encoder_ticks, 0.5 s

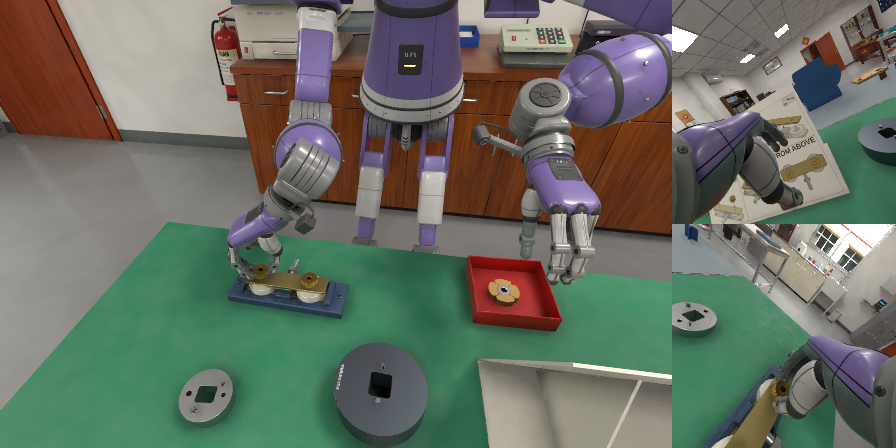R joints 48 2 -17 83 -29 -107 83, 524 -211 64, 0 0 -100, 22 -98 0, 19, tips 13 28 124, 24 62 124, 6 63 125, -10 43 56. L joints 90 59 -98 122 1 -72 103, 529 218 172, 42 2 -91, -88 -22 -41, 66, tips 15 -6 124, 24 -87 126, 6 -87 125, -10 -40 66. Torso joints 467. Base. Camera 912 40 534, -74 -20 -65, -22 97 -5
2594,2071,1849,2995,1717,825,2995,19,13,28,124,24,62,124,6,63,125,-10,43,56,3076,2724,931,3441,2062,1234,3220,66,15,-6,124,24,-87,126,6,-87,125,-10,-40,66,467,0,0,2048

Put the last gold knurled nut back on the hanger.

2569,2098,1835,3045,1747,858,2927,24,12,26,124,24,64,125,7,66,125,-10,42,56,3076,2724,931,3442,2062,1234,3220,66,15,-6,124,24,-87,126,6,-86,125,-10,-40,65,467,0,0,2048
